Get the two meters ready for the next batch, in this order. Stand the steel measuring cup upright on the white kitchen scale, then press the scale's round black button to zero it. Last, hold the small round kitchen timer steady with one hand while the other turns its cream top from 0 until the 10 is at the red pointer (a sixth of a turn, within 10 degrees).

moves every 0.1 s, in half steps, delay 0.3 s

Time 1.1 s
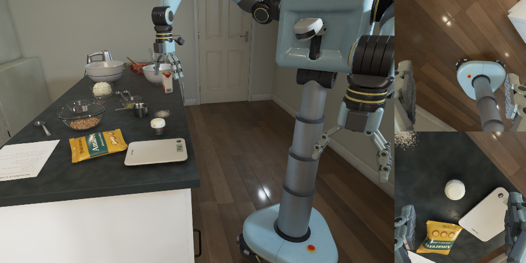C525 R465569519500600500578500438104e498466576 L576584368500600500421500561104e622552427

hold
R499500502500498500500
R494500509499494502500
R483502518501484504500
R470506529502472509500
R456512540503462513500
R446516550506454516500
R439522560509446519500
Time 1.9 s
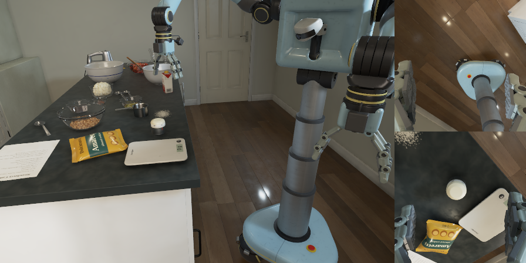C525 R464569521499600501581501442104e498468578 L576584367500600500421500561104e622552426

R431528567515438523500
R429536572519434524500
R427540574524434525500
R431546573529434524500
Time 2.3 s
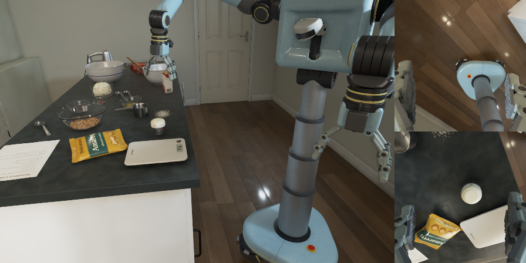C525 R454572530489599502595511469104e497478589 L575584367500600501421500561104e622552426

R436552570535436524500e518624548 L502498501
R446556564539440523500e520630534
R456556557542446519500
R467556547543450516500
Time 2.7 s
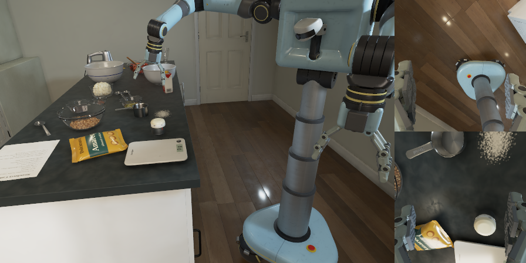C525 R440580545472596508595526517104e499498602 L575584368500600500421500561104e622552426

R478554538544456514500
R487548527543462511500
R493542517540470506500
R499534512534476503500
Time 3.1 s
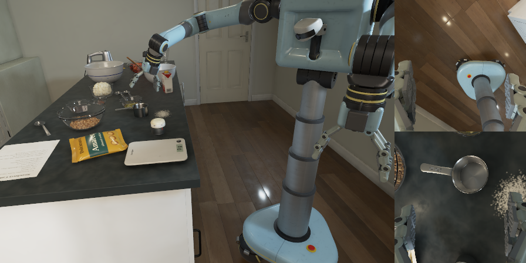C525 R431592556457588519577525559104e503523607 L576584368500600500421500561104e622552426

R502528507529480501500
R505520503520486501500
R504512501512492501500
R502504501
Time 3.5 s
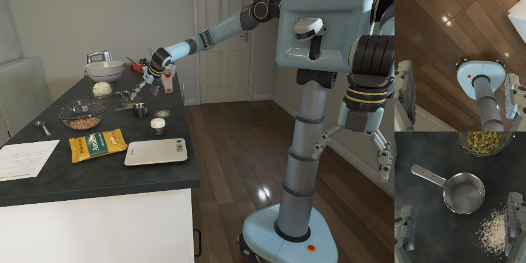C525 R429601560449580530560509579104e509543604 L576584368500600500421500561104e622552426

R502500501502500501500
R502500501502500501500
hold
hold
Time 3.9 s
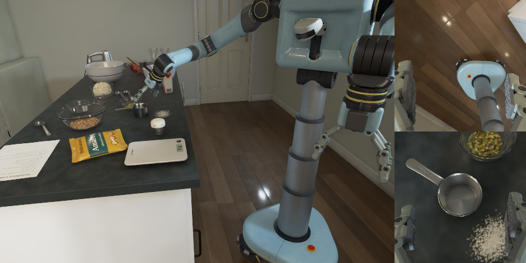C525 R430604561446577534554500584104e511549602 L576584368500600500421500561104e622552426

R495512505
R488528507
R480546511
R476554512
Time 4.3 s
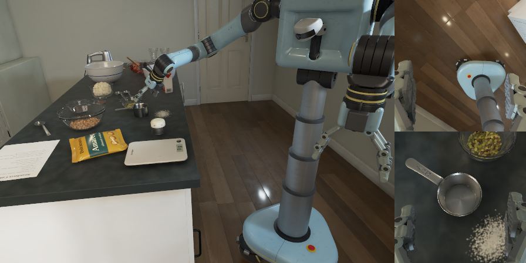C525 R430604561446576535554500584104e511550601 L576584368500600500421500561104e622552426

R476556514
R478548513
R484534512
R487520509499500502460
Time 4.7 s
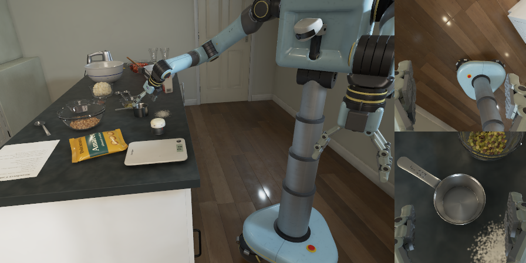C525 R426612563446577535554499584104e513555598 L576584368500600500421500561104e622552426

R493510504499500502460
R495506503499500502460
R499502502500500500464
hold
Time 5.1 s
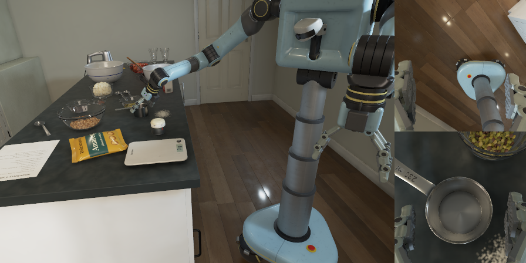C525 R423619565446577535554500584104e514560594 L576584368500600500421500561104e622552426

hold
hold
R500498500
hold
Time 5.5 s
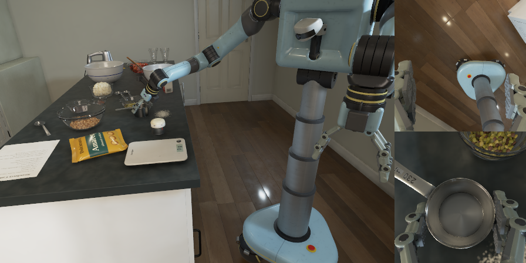C525 R422620566446577535554500584077e514560593 L576584368500600500421500561104e622552426

hold
hold
hold
hold
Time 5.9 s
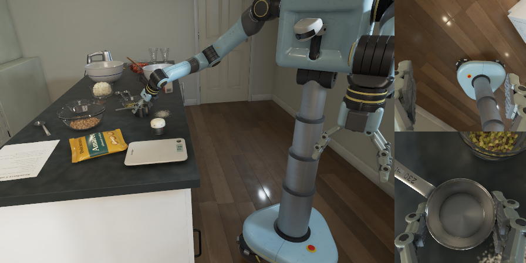C525 R422620566446577535554500584076e514560593 L576584368500600500421500561104e622552426

R500496500
hold
hold
hold
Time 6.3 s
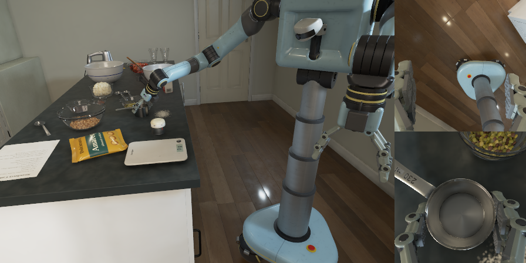C525 R422620566446577535554500584076e514560593 L576584368500600500421500561104e622552426

R502478499
R503452495
R506420491
R508402484500498500500
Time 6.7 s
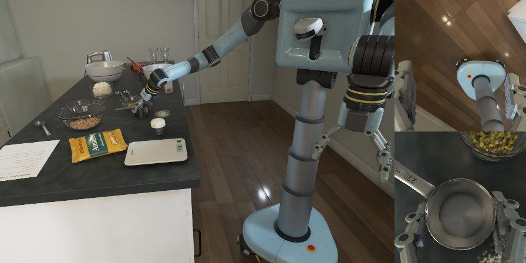C525 R422620566446577535554500584076e514560593 L576584368500600500421500561104e622552426

R514400462500492500500
R521416437500484500500
R527448412500476500500 L500500500
R532476395500470500500
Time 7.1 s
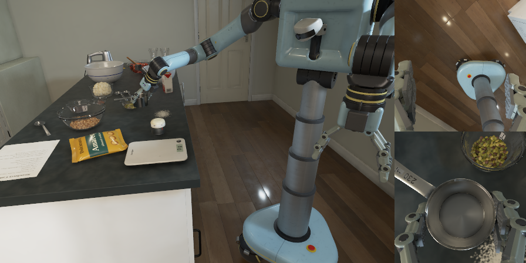C525 R423604563445576534553500585076e511552598 L576584368500600500421500561104e622552426

R534496385500466500500
R535498383500464500500
R534498385500464500500
R534498385500466500500
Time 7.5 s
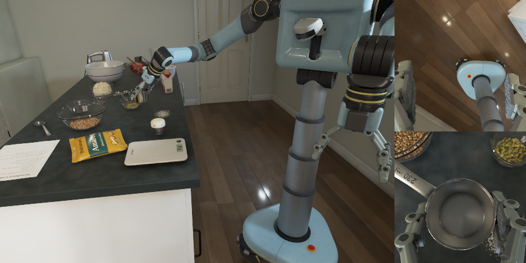C525 R428595545440576525538500592076e510553595 L576584368500600500421500561104e622552426

R534500385499466502500
R536498386498466501500
R536498385498466501500
R536498386500466500500
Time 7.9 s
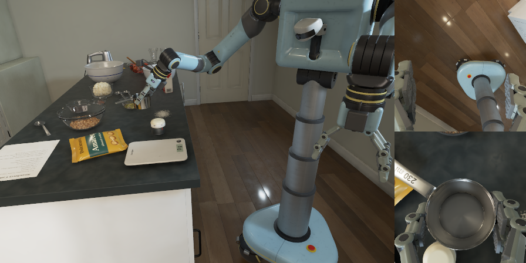C525 R435595522437577510515499599076e514566581 L576584368500600500421500561104e622552427

R536502386500464500500
R536506387500466500500
R535516389498466501500
R535526391498468501500
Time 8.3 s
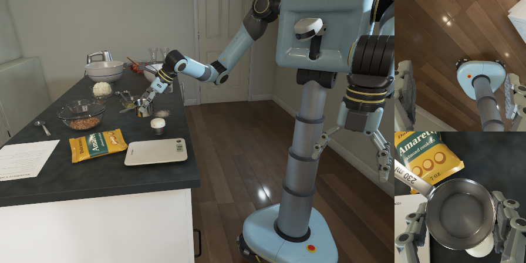C525 R441595499436577495491499600076e521576565 L576584368500600500421500561104e622552427

R534538395498468499500
R532546403500472500500
R525542422500476500500
R519532445498484499500
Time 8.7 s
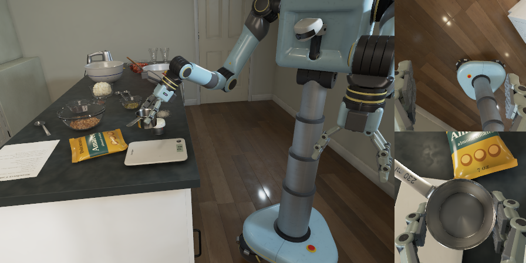C525 R448599476439576480469500595076e528580548 L576584368500600500421500561104e622552427

R509516473498490499500
R504508493
hold
hold
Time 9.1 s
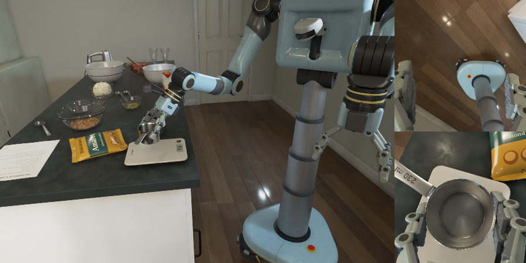C525 R452607461443577471455500589076e534581537 L576584367500600500421500561104e622552427

hold
hold
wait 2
R501500502
hold
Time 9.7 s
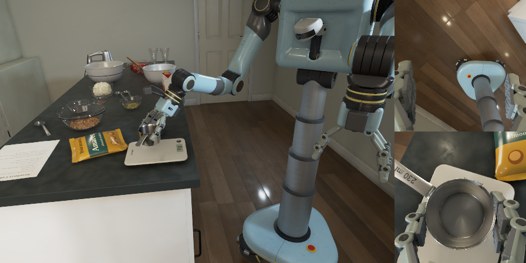C525 R452607461443577471454500589076e534581537 L576584368500600500421500561104e622552426

hold
R499498502
hold
R500508500
R500524500
R502538501
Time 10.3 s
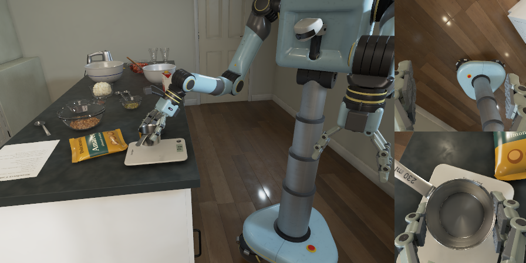C525 R452607461443577471454500589076e534581537 L576584368500600500421500561104e622552426

R502540501
R502534501
R500524500
R502514501
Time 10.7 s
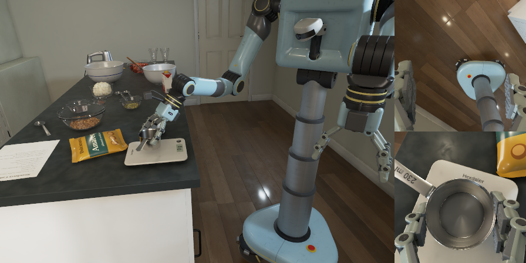C525 R452613461443577471454500589076e535582538 L575584368500600500421500561104e622552426

R501508502
hold
hold
R501508502502500501525
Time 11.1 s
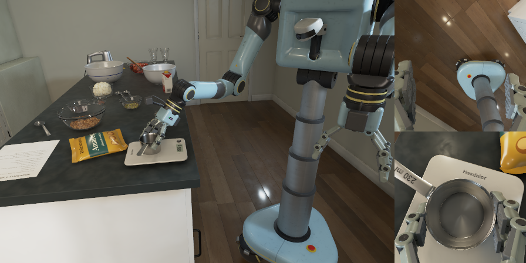C525 R452616461443576470454500589076e536582538 L576584368500600500421500561104e622552426

hold
hold
hold
hold
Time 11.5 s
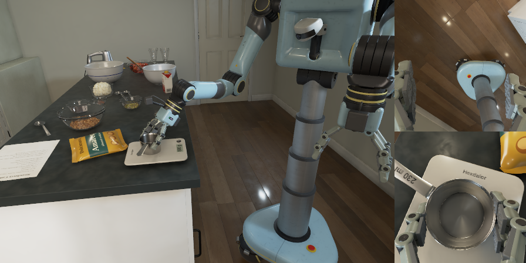C525 R452616461443576470454500589076e536582538 L576584368500600500421500561104e622552426

hold
hold
R502498501
hold
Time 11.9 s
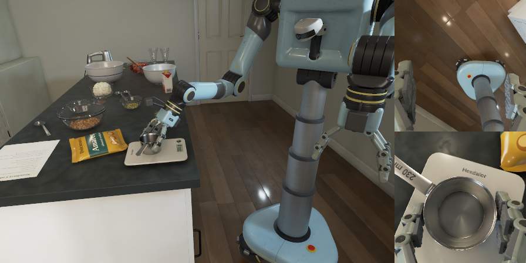C525 R452618461443577471454500589091e536582538 L576584368500600500421500561104e622552426

hold
R505492503
R516480508
R531462516
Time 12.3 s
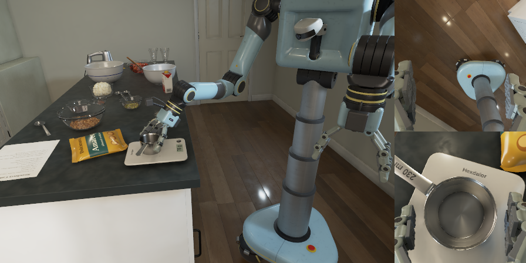C525 R452618461443577471454500589104e536582538 L576584368500600500421500561104e622552426

R547448525501500498500
R561448535502500494460
R575464547505500489460
R583482553508500484460
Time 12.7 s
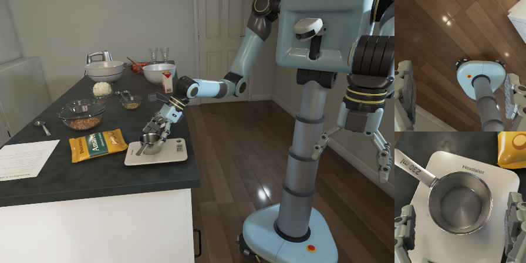C525 R456613463443576471454500589104e538583540 L575584368500600501421500561104e622552426

R589494556511500480460
R587498556512500478460
R584502557512500478460
R574500550511500482460
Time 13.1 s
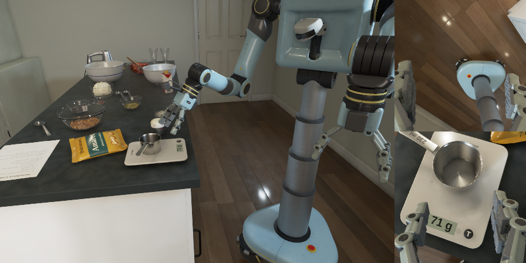C525 R471606472449582473454500589071e543587547 L576584368500600501421500561104e622552426

R558502540508500486465
R537500524504500491500
R516502510503500495500
R503500503
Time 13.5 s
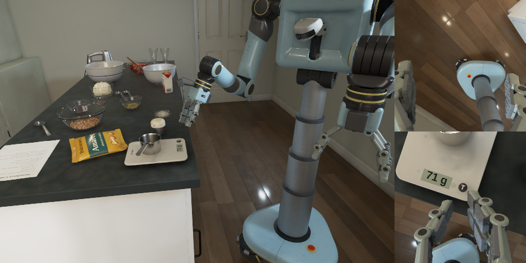C525 R487605483459589479454500589013e549590553 L576584368500600501421500561104e622552426

R500500500
hold
hold
hold
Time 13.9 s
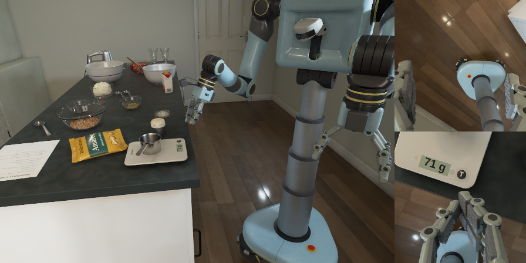C525 R490606485462590481454500589000e551590554 L576584367500600500421500561104e622552426

R487506494
R469516486
R447528474
R432536468
R434540468
R446538476
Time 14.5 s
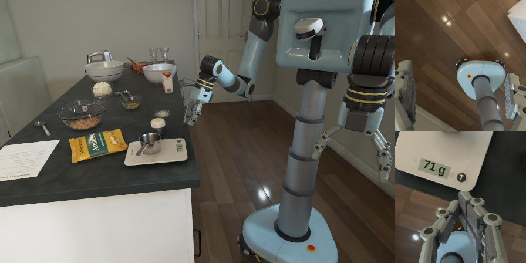C525 R488607483462591481454500589000e549590553 L576584368500600500421500561104e622552426

R471534486
R489528495
R499524498
R500518500
